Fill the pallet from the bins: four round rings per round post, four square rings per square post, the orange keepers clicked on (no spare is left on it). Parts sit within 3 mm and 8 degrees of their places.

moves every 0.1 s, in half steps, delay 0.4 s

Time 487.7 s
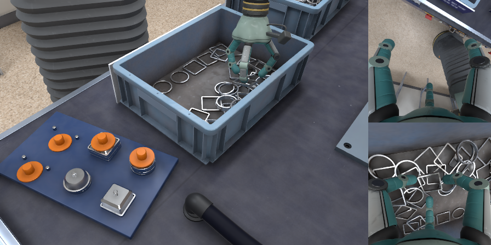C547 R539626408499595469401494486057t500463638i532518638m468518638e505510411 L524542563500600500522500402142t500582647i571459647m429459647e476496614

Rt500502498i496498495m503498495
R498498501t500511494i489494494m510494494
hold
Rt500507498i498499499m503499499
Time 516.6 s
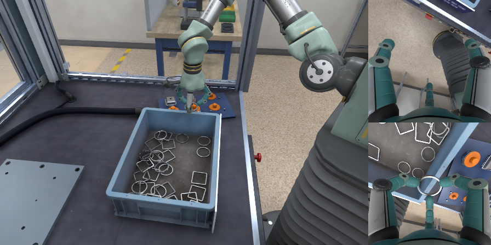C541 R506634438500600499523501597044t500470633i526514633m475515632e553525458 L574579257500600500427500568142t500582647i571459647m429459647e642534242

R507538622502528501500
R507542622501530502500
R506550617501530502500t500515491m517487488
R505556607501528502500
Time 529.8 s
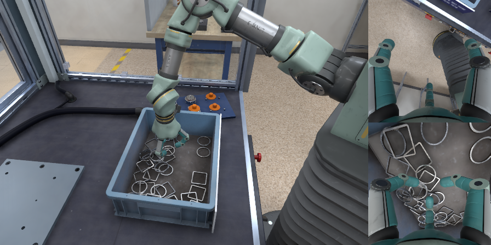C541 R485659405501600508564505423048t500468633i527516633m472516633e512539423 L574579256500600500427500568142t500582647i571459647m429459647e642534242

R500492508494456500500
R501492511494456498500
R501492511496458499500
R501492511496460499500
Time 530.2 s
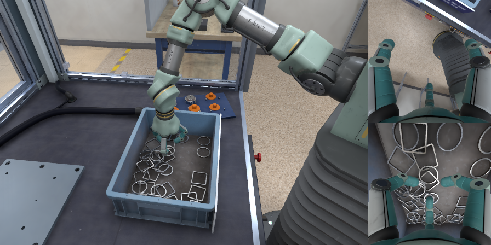C541 R484658407500600505583502444049t500468633i528516633m472516633e514539428 L574579256500600500427500568142t500582647i571459647m429459647e642534242

R500492508496466501500
R501494504496478501500
hold
R502496501500498500500
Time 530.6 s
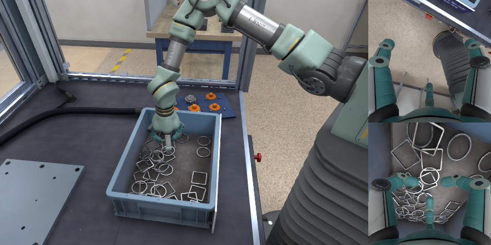C541 R484657408500600501595500469049t500468633i528516633m472516633e517540433 L574579256500600500427500568142t500582647i571459647m429459647e642534242

hold
hold
hold
hold
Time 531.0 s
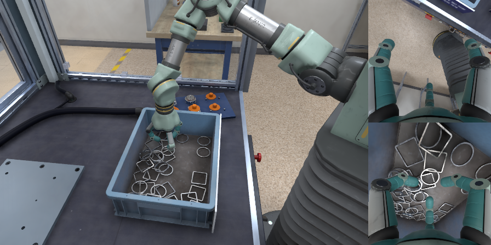C541 R484657409500600499598500478049t500468633i528516633m472516633e518541435 L574579256500600500427500568142t500582647i571459647m429459647e642534242

R504516499500494500500
R506534500500490500500
R506544500502488501500
R504540499501488502500
R504530499
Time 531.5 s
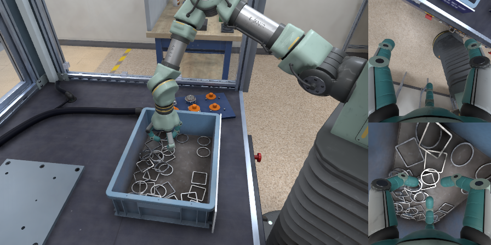C541 R484658409500600500598500480049t500468633i528516633m472516633e517542435 L574579256500600500427500568142t500582647i571459647m429459647e642534242

R504522501
R504512501
R504508501500498500500
R502504499
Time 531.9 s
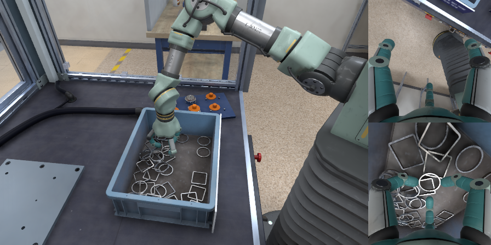C541 R484666409500600501599500487049t500468633i528516633m472516633e514548434 L574579256500600500427500568142t500582647i571459647m429459647e642534242

R502502501t500504500i496498500m504498500
Rt500505500
Ri496498500
Rt500501499i496497498m504497498
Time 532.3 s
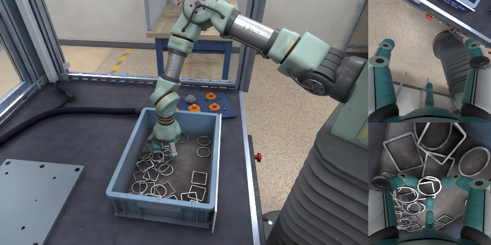C541 R484668409500600500599500488049t500468633i528516633m472516633e513550435 L574579256500600500427500568142t500582647i571459647m429459647e642534242

Ri495497497m506496497
Rt500501499m505497497
R504496501t500502499
R504494501
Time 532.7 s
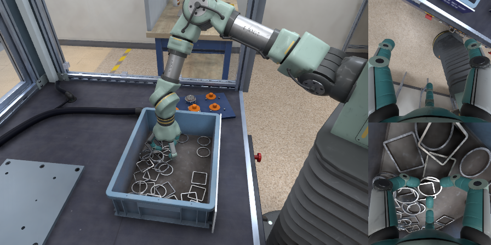C541 R484668409500600501599500488044t500470633i526514632m474515633e513550435 L574579256500600500427500568142t500582647i571459647m429459647e642534242

R504492501t500503499i495498498m505498498
R504488501t500504498i494497497m506497497
R504480501i493497497m507497497
R504462501t500505498i492496497
R503446503i492496496m508496496
R505436505500492500500t500506497i491495495m509495495
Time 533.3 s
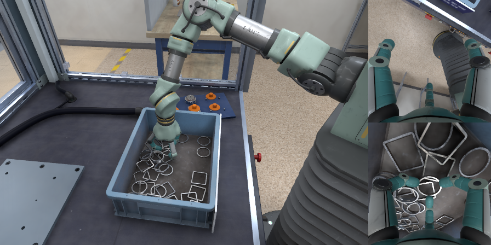C541 R484668409500600500599500488044t500469633i526514632m474514632e514549435 L574579256500600500427500568142t500582647i571459647m429459647e642534242

R506436510500482500500t500507497i490495495m510495495
R507438514500472500500i490494495
R508438517500466500500t500508496i489494494m511494494
R509438519500462500500
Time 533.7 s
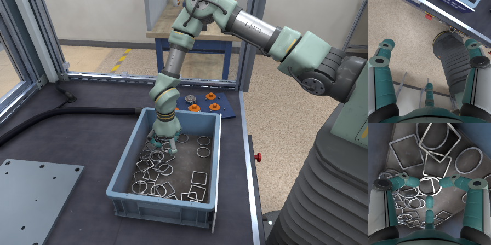C541 R484661409500600500599500488044t500470633i526514632m474515632e517543435 L574579256500600500427500568142t500582647i571459647m429459647e642534242

R509438521500462500500t500509496i487493493m513493493
R507444519501466498500
R508452517501472498500t500510495i486492492m514492492
R506468510500482500500
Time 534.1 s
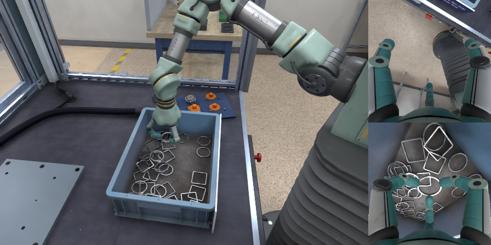C541 R485650412499600500600501506044t500470633i526514632m474515632e523535438 L574579256500600500427500568142t500582647i571459647m429459647e642534242

Rt500511494i485491491m515491491
R504494501500498500500
Rt500513494i483491490m517491490
hold
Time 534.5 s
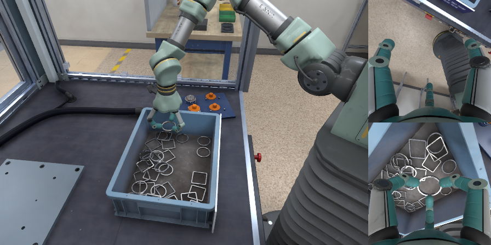C541 R486640415500600500596500527044t500470633i526514632m474514632e528530441 L574579256500600500427500568142t500582647i571459647m429459647e642534242

Rt500514493i482490489m518490489
Ri481489488
Rt500514492m519489488
hold
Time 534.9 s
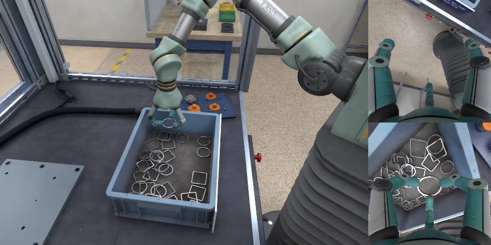C541 R486639415500600500596500529044t500470633i526514632m474515632e528530441 L574579256500600500427500568142t500582647i571459647m429459647e642534242

hold
R509486521500494500500
R515474545500488500500
R526466579500480500500
R534468604500474500500
R538478620500472500500
R539488624502470501500
